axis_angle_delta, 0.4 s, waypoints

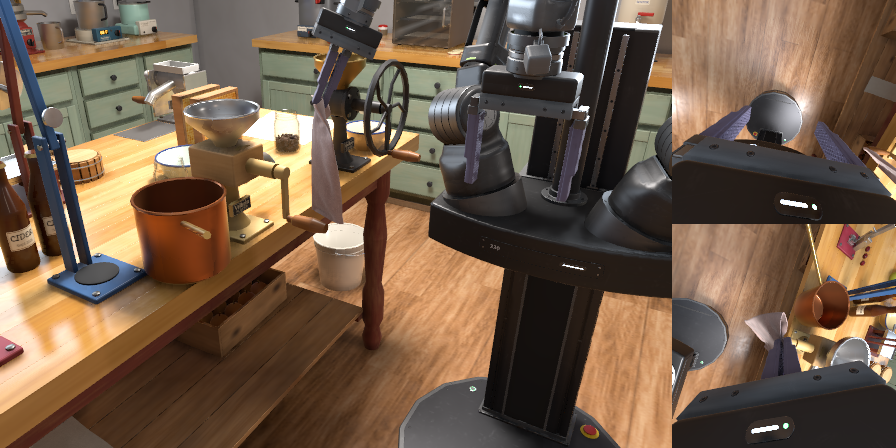R 260 -402 1181, 27 -28 -92, 52 -76 39, 3. L 390 -16 1146, 0 0 -100, 0 -100 0, 110. Camera 1106 127 1427, -77 -45 -45, -51 86 0

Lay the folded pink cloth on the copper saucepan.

right position: 7.6 -3.3 -0.3; rotation: -0.04 0.31 0.95 9.5; gripper: 0.0
left position: 0.0 0.0 0.0; rotation: -0.18 0.98 -0.03 0.1
